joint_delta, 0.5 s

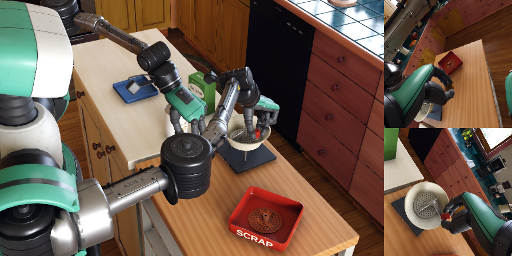R joints 94 -12 -90 46 65 -63 31, 604 169 118, 2 -15 -99, 86 50 -6, 16, tips 15 29 125, 23 62 126, 6 58 126, -10 43 56, -22 41 51. L joints 121 71 -111 133 91 -51 11, 396 129 168, 1 1 -100, -62 78 0, 14, tips 17 -35 123, 23 -64 125, 6 -64 125, -10 -43 56, -22 -42 51. Torso joints 264. Base. Camera 136 -771 922, 23 76 -61, 96 -29 0

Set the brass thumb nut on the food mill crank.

R538550534567499472507527t500489500i501514499m501517500r500497508l501498506 L500498500500499500502486t501477490i498512496m499514494r500500500l501500500 B500500500
